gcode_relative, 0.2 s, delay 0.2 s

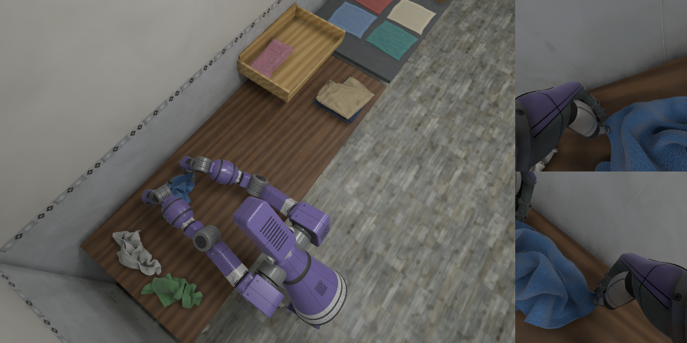R 769 -83 58, 7 1 -100, 99 8 7, 0, tips 15 38 125, 20 54 126, 4 52 126, -12 47 122. L 790 140 56, -4 -2 -100, -93 -37 4, 1, tips 16 -37 126, 23 -52 126, 5 -53 126, -13 -47 121. Base. Camera 83 254 1583, 23 -34 -91, -80 -60 2

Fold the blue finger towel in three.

T1 G91 G1 X-1.5 Y-0.5 Z3.1 A0.0 B-0.3 C0.3 S0.0
T2 G91 G1 X0.7 Y0.5 Z4.7 A0.0 B-0.8 C-1.7 S0.0
